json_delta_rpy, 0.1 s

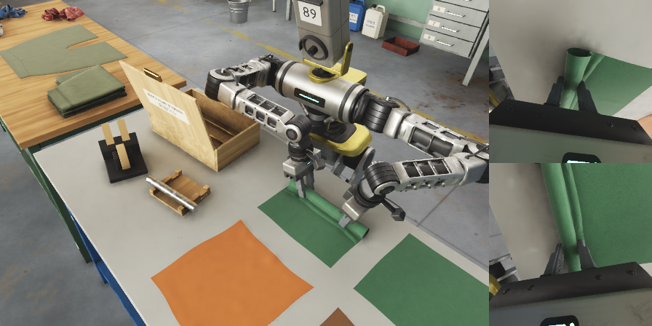R 329 160 22, -2 25 -97, 99 -11 -5, 27. L 346 309 23, -8 -25 -96, 99 -12 -5, 27. Base. Camera 1009 524 780, -56 -51 -66, -67 74 0

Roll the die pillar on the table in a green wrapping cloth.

{"right": {"position": {"x": 0.8, "y": 0.0, "z": 2.3}, "rotation": {"roll": 0.2, "pitch": 2.6, "yaw": 0.1}, "grip": 0.20}, "left": {"position": {"x": 0.7, "y": -0.1, "z": 3.9}, "rotation": {"roll": 0.4, "pitch": 2.4, "yaw": 0.0}, "grip": 0.20}}
